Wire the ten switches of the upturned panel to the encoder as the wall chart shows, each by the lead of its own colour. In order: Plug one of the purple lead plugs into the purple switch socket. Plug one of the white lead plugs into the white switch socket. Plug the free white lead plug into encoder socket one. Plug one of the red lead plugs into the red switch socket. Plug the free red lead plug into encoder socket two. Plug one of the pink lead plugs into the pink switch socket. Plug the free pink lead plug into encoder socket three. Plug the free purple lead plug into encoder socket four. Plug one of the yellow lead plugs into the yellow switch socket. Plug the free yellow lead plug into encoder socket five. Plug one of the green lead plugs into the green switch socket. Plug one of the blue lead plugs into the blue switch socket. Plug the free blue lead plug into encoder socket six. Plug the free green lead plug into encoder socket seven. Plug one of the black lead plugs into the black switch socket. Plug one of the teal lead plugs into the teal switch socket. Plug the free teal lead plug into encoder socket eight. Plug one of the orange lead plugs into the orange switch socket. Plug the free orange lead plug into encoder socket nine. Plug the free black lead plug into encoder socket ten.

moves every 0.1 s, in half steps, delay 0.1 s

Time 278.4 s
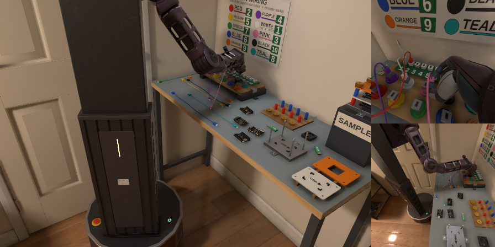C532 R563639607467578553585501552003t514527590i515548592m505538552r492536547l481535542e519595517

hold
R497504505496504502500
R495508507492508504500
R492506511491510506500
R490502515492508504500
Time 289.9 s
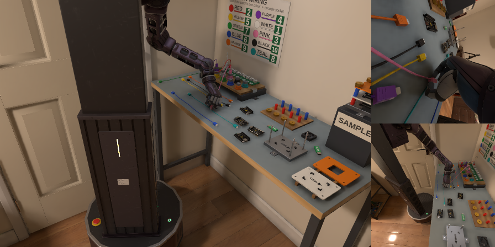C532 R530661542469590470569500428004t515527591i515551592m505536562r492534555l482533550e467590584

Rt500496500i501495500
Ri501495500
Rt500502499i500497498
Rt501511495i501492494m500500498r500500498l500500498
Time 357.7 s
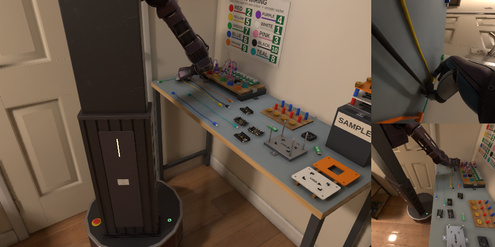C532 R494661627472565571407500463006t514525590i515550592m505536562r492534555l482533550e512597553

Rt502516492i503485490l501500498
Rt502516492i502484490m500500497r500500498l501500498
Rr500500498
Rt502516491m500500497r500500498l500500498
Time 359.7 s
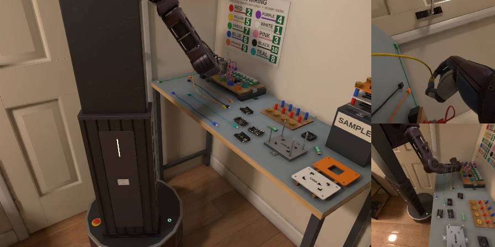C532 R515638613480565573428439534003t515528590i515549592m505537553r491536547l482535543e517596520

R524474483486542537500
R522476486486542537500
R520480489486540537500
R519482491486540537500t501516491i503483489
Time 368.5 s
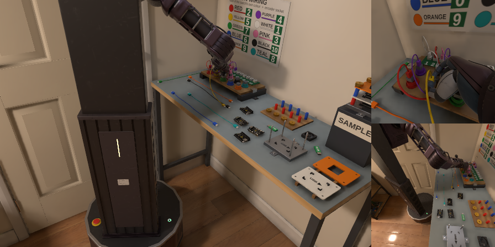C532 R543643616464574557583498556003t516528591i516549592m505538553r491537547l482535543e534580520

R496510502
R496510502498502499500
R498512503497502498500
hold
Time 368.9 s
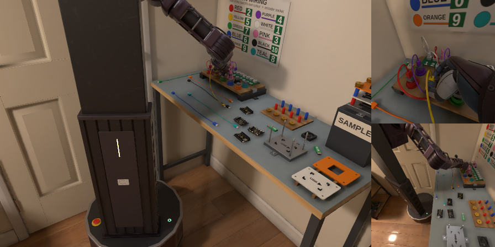C532 R543643616464574557583497555003t516528590i516549592m505538553r491537547l482535543e533581520

hold
R498514503
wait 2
R498512503494498501500
R498510503492496501500
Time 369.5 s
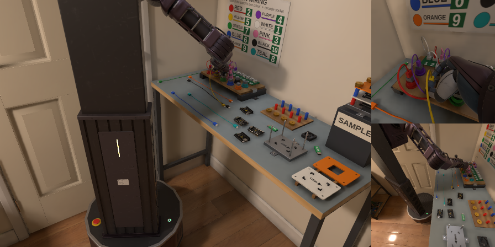C532 R543643616465574557584497555003t516528590i516549592m505538553r491537547l482535543e533581520

R497510505490496500500
R497510505491498499500
R497512505
R498512503496500499500
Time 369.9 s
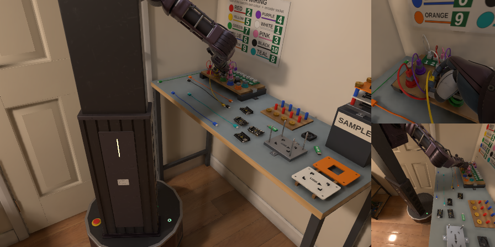C532 R543643616464577553582499557003t516528590i516549592m505538553r491537547l482535543e536578522

R498514503
hold
hold
R498506503t502524484i505478483m500499501r500499501l500500501
R497500500t500515492i502487492m500499504l501498502e506492499
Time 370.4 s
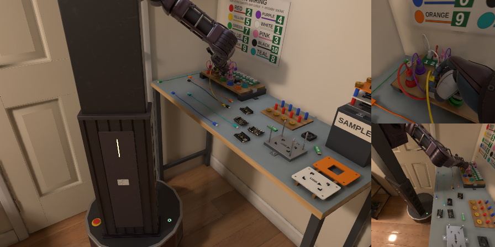C532 R543643616465578552582500557003t516528590i516549592m505538553r491537547l482535543e536578522

R497500500500500500500t499502498i500499498m500499506r501497505l501498504e504494498
Rt498498500i499504500m500498507r500498507l501498506
Rt498497500i499505500m500499506
R500498500i499505500m500500504r500500504
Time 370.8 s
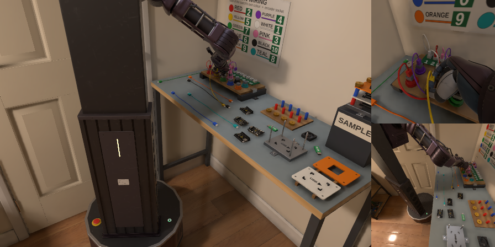C532 R543643616465578552582500557003t516527590i515550591m505537558r492534551l482533546e537577522

R503496495t499498500
R508490489l500500501
R515482476t500499500r500500501
R517474466t500498500i500502500
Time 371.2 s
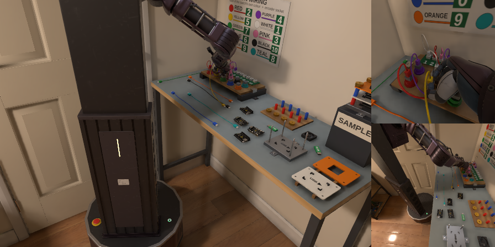C532 R544642615465578552582500557008t514525590i515555591m505537562r492534555l482533549e537576521

R513466460503498490500
R504462459507498476500
R497468456512498462500
R489478453513500450500
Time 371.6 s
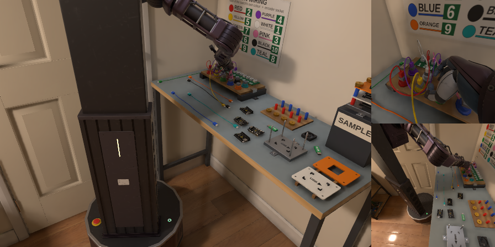C532 R547636608470579553582493557011t514523590i515557591m505537562r492534556l482533550e538572512

R486490451512504445500
R483498451510508444500e380582437
R482506453506514443500e367582452
R481512455500518444500
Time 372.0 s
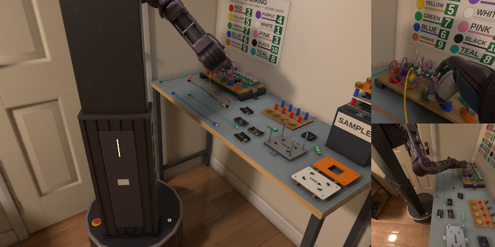C532 R546633598499580560574460554011t514523590i515557591m505537562r492534556l482533550e520585497

R485518455491524447500
R491524454483528451500e392546500
R494526457477532459500e443522504
R498526457471532465500e484508506
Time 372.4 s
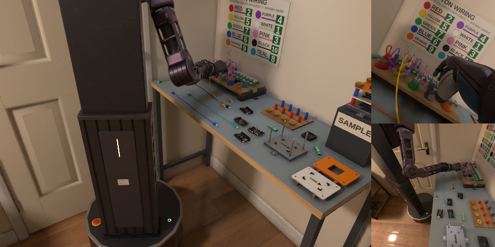C532 R545636588537577553563438547011t514523590i515557591m505537562r492534556l482533550e495597493

R503526458464534472500e506504509
R507528459459534478500e505510518
R507530459454534485500e501512523
R506530460453532491500e496514527
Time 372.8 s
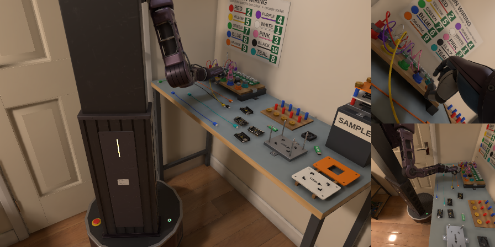C532 R547641578562575523560436547011t514523590i515557591m505537562r492534556l482533550e493599494

R507528459449528496500e497514525
R507528459447524502500e495512524
R507524456445520508500e502508518
R504522453446516514500e502504514
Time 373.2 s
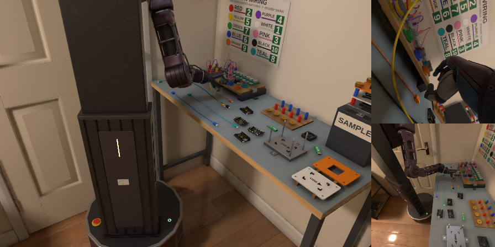C532 R549647568566574485568451555011t514523590i515557591m505537562r492534556l482533550e493601499

R500518451446510518500e491506506
R496516450448504522500e488504499
R491512454455498522500
R489512460463496518500
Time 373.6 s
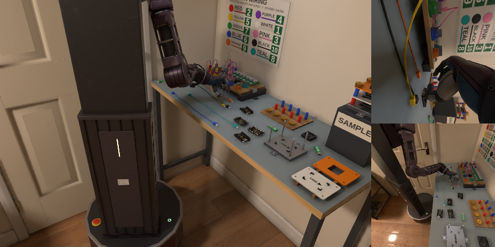C532 R549651557555569453576481562011t514523590i515557591m505537562r492534556l482533550e491602501

R490516466477496511500
R490520473489498505500
R492516484496500502500
hold
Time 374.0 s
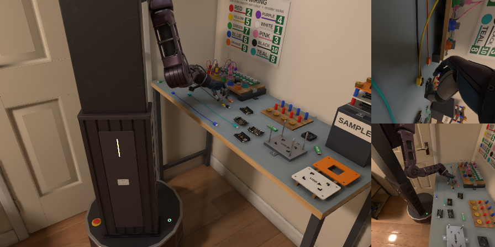C532 R547654549551564443575499566011t514523590i515557591m505537562r492534556l482533550e492601498

hold
hold
hold
R499510502
R498520503
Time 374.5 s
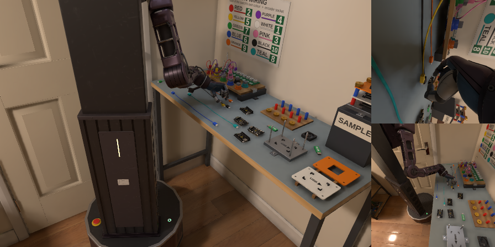C532 R547655549550564442575500566011t514523590i515557591m505537562r492534556l482533550e492601498

R498524503
R498520503
R494512498
R490504497
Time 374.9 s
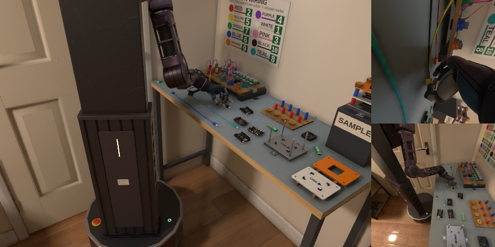C532 R547659549550564442575500566011t514523590i515557591m505537562r492534556l482533550e491602499

R486500495
R483500496
R486500495
R490500497
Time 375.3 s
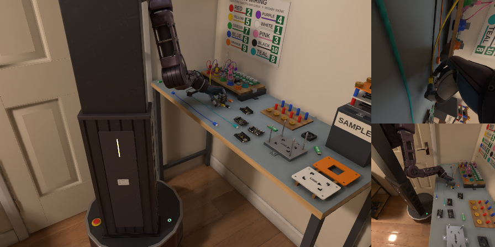C532 R545660548550564442575500566011t514523590i515557591m505537562r492534556l482533550e489602499

R496504499
R499506502
hold
R499502502
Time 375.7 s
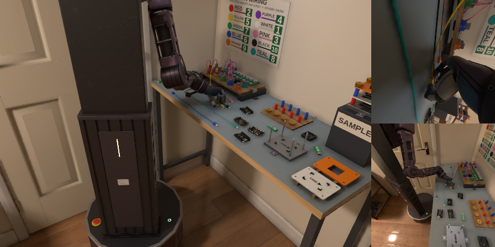C532 R544661548550564442575500566011t514523590i515557591m505537562r492534556l482533550e489602498

hold
Rt500505500i500495500
hold
hold
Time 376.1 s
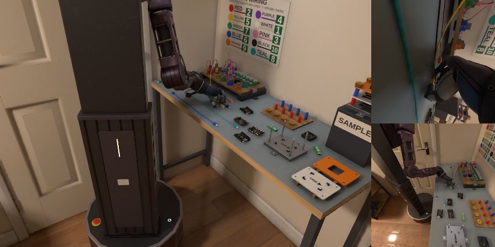C532 R544661548550564442575500566010t514523590i515556591m505537562r492534556l482533550e489602499

Ri500495500
hold
Rt500496500i500495500
Rt501500499i501497499
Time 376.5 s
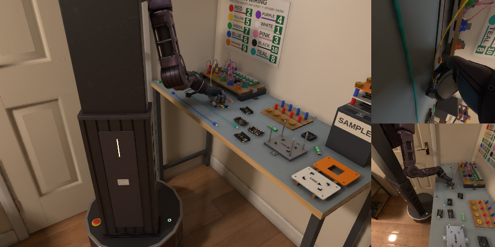C532 R544661548550564442575500566003t514528591i515551592m505537562r492534556l482533550e489602499

Rt502508496i502491495m500500498r500500498l500500498
Rt502517492i503486491m500500497
Rt502519490i503484489r500500497l501500498
Rt502519489i503483489m500500497l501501498
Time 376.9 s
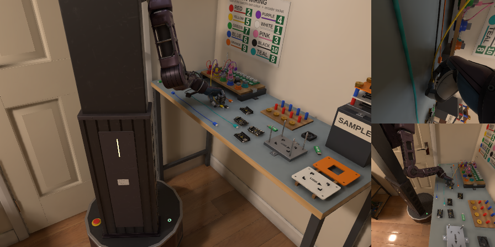C532 R544661548550564442575500566003t515526591i516548591m505537560r492534554l482533549e489602499

Rt502520488m500500497r500500498
Rt503520488r500500498l500500498
Rm500500497r500500498l500500498
hold
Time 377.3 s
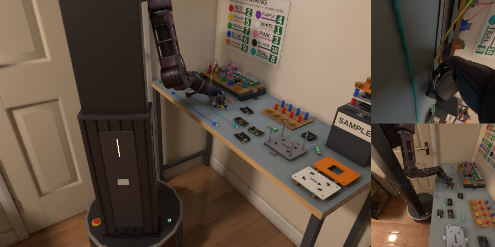C532 R544661548550564442575500566003t514526591i516548592m505537557r492534552l483534547e489602499

Ri503483488m500500498r500500498
Rt502515491i502488492m500500501r499500500
Rt501505497i500499498m500500505r500500503l500499502
Rt500497500i498508500l500499505
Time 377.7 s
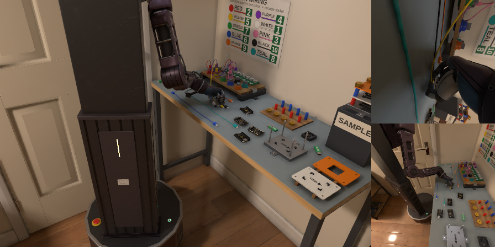C532 R544661548550564442575500566003t514526591i516548592m505537555r492534550l482533545e489602499

Rt500495500i498509500m500500505
Rt500494501i498509500m500500502r500500502
Rt500497499i499504500m500500502r500500502
Ri500501500m500500502
